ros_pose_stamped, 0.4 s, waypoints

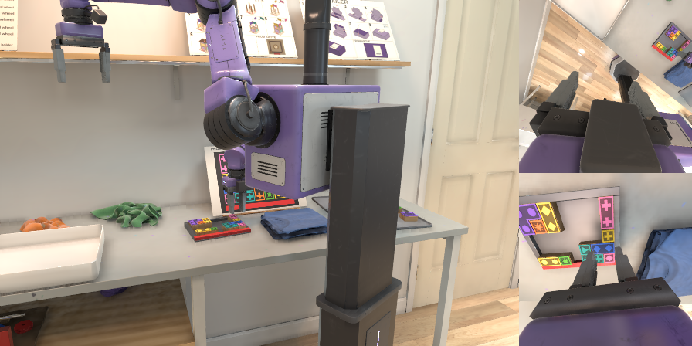R 461 -91 78, 1 0 -100, -23 -97 0, 34. L 443 409 539, 0 0 -100, 0 -100 0, 94. Base. Camera -539 753 526, 70 -67 -23, -69 -72 0
right_pose: {position: {x: 0.4615, y: -0.0906, z: 0.0780}, orientation: {x: -0.993, y: 0.116, z: -0.004, w: 0.001}}
right_gripper: {position: 0.0344}
left_pose: {position: {x: 0.4427, y: 0.4089, z: 0.5390}, orientation: {x: 1.000, y: 0.000, z: 0.000, w: 0.001}}
left_gripper: {position: 0.0940}
base: {forward: 0.0000, left: 0.0000, turn_left: 0.000}

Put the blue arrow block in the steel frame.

right_pose: {position: {x: 0.4151, y: -0.2708, z: 0.0892}, orientation: {x: -0.996, y: -0.088, z: 0.002, w: 0.000}}
left_pose: {position: {x: 0.4425, y: 0.4083, z: 0.5391}, orientation: {x: 1.000, y: 0.000, z: 0.000, w: 0.000}}
